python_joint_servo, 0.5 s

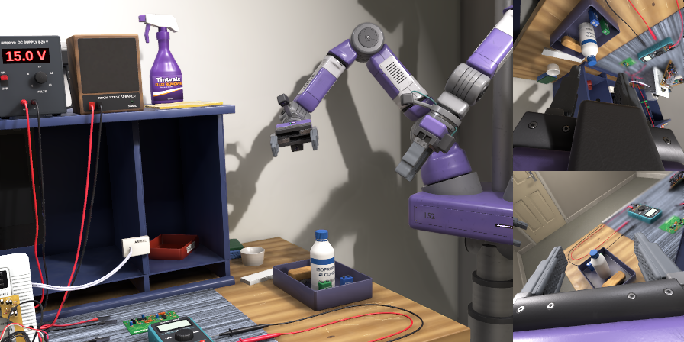R joints 46 12 3 115 74 63 51, 461 -322 317, 74 61 -27, 60 -79 -14, 90. L joints -60 24 -47 118 41 23 86, 464 -7 279, 42 -41 -81, 90 33 30, 48. Torso joints 296. Camera 1583 648 494, -70 -69 -16, -70 72 -4
right.servo_j([0.799, 0.215, 0.056, 2.002, 1.292, 1.097, 0.893])
right.gripper.move(0.090)
left.servo_j([-1.053, 0.423, -0.815, 2.062, 0.713, 0.404, 1.505])
left.gripper.move(0.048)
torso.move(0.296)

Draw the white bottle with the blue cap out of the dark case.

right.servo_j([0.764, 0.343, 0.078, 2.041, 1.355, 1.000, 0.694])
left.servo_j([-1.077, 0.481, -0.820, 1.966, 0.420, 0.506, 1.275])
